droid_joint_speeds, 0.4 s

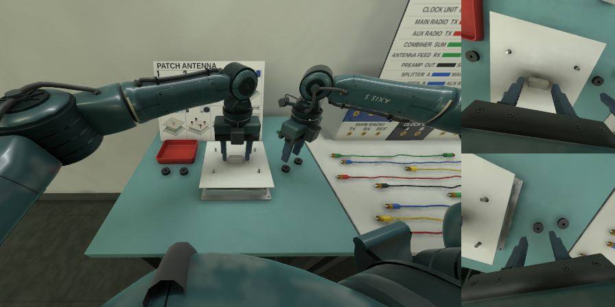R joints 103 68 -96 117 -83 94 -152, 394 -299 876, 0 0 -100, 34 -94 0, 44. L joints 98 -9 -89 70 98 -92 64, 425 -131 884, 0 0 -100, -27 -96 0, 56. Torso joints 259. Base. Head -16 42. Camera 110 -24 1194, 71 -21 -67, -28 -96 0

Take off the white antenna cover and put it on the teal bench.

[0.00, 0.00, 0.00, 0.00, 0.00, 0.00, 0.00, 0.60, -0.03, 0.00, -0.02, 0.00, -0.03, 0.02, 0.00, 0.49, 0.000, 0.000, 0.000, 0.000, 0.00, 0.00]
